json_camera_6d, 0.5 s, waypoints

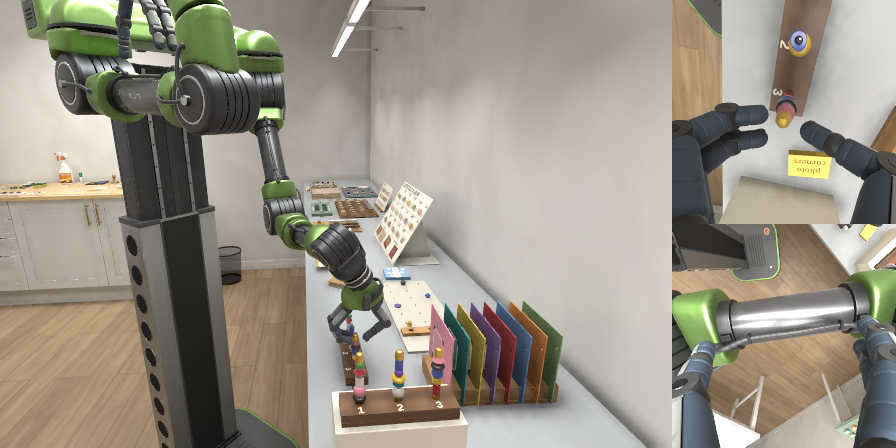R -340 -314 675, 2 96 27, 79 16 -59, 126, tips 0 -75 146, 12 74 147, -12 74 147. L 45 257 844, -10 94 33, 98 4 18, 26, tips 0 22 130, 12 -21 131, -12 -21 130. Base. Camera 1437, -1 -96 -27
{"right": {"position": [-0.340, -0.314, 0.675], "rotation": [0.608, -0.227, 0.761, 0.794, 0.156, -0.588], "gripper": 0.126, "thumb": [0.000, -0.075, 0.146], "index": [0.012, 0.074, 0.147], "middle": [-0.012, 0.074, 0.147]}, "left": {"position": [0.045, 0.257, 0.844], "rotation": [-0.159, -0.340, 0.927, 0.982, 0.039, 0.183], "gripper": 0.026, "thumb": [0.000, 0.022, 0.130], "index": [0.012, -0.021, 0.131], "middle": [-0.012, -0.021, 0.130]}, "base": [0.000, 0.000, 0.000]}

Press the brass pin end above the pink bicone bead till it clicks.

{"right": {"position": [-0.341, -0.315, 0.676], "rotation": [0.608, -0.227, 0.761, 0.794, 0.156, -0.588], "gripper": 0.126, "thumb": [0.000, -0.075, 0.146], "index": [0.012, 0.074, 0.147], "middle": [-0.012, 0.074, 0.147]}, "left": {"position": [0.043, 0.284, 0.858], "rotation": [-0.163, -0.268, 0.949, 0.987, -0.053, 0.154], "gripper": 0.064, "thumb": [0.000, 0.041, 0.140], "index": [0.012, -0.040, 0.141], "middle": [-0.012, -0.040, 0.141]}, "base": [0.000, 0.000, 0.000]}
